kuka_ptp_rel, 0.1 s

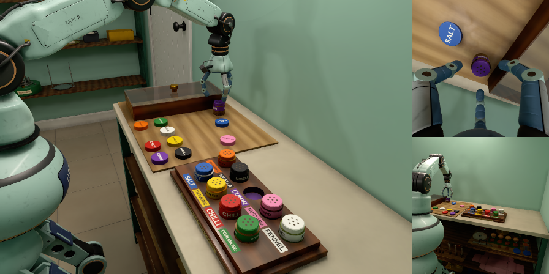R joints -18 57 52 -3 64 -66, 625 212 90, 1 0 -100, 8 100 0, 76, tips 0 -46 146, 40 23 146, -40 23 146. Torso joints 281. Base. Camera 136 -768 494, 36 81 -47, 91 -40 0

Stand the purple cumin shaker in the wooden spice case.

PTP_REL {A1 0.07, A2 1.13, A3 -0.30, A4 -0.01, A5 -0.86, A6 -0.03}
GRIP(56.2)
SET_thumb({thumb_x 0.0, thumb_y 6.0, thumb_z 0.0})
SET_index({index_x -5.0, index_y -3.0, index_z 0.0})
SET_middle({middle_x 5.0, middle_y -3.0, middle_z 0.0})
